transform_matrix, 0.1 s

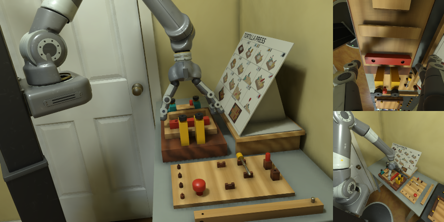R 419 -268 122, -11 -16 -98, 83 -56 0, 152, tips 0 -89 176, 30 109 169, 0 87 179, -30 106 171. Base. Camera -100 -926 461, 51 78 -36, 81 -58 -11
matrix: 0.551 0.828 -0.106 0.419 0.812 -0.561 -0.164 -0.268 -0.195 0.004 -0.981 0.122; gripper: 0.152; thumb: 0.000 -0.089 0.176; index: 0.030 0.109 0.169; middle: 0.000 0.087 0.179; ring: -0.030 0.106 0.171
base: 0.000 0.000 0.000

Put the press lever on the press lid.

matrix: 0.551 0.828 -0.110 0.419 0.811 -0.561 -0.163 -0.268 -0.196 0.001 -0.981 0.140; thumb: 0.000 -0.090 0.176; index: 0.030 0.117 0.163; ring: -0.030 0.120 0.161
